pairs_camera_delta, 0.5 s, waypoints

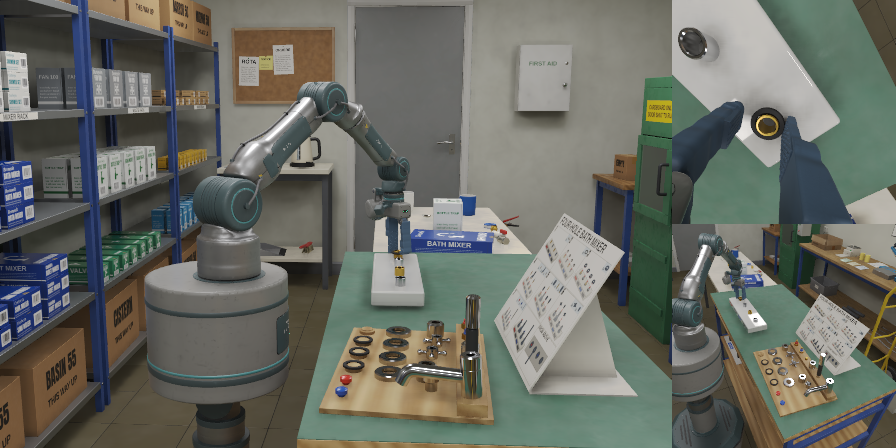R 179 78 2224, 2 99 15, -51 -12 85, 50. Base. Camera 528, 0 -98 -17

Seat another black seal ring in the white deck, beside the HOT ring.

position x=-1 y=-1 z=+3 rotation rx=-0.1 ry=+0.0 rz=+0.0 | base forward=+0 left=+0 turn_left=+0.0
